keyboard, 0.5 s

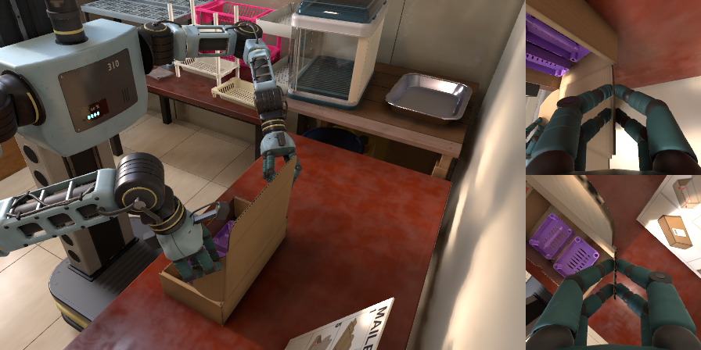R -89 543 437, 34 93 11, 21 4 -98, 0, tips 18 -4 131, 19 9 130, -19 8 130, -19 -5 130. L 68 591 724, 19 66 -73, 95 4 30, 0, tips 19 6 130, 19 -6 130, -19 -8 131, -19 5 131. Base. Camera 1352, 1 61 79, 100 -2 0

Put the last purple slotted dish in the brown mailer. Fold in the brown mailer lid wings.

R> a8 f2 w16 k2 e19 l3 L> a16 f2 s5 k2 q19 l4
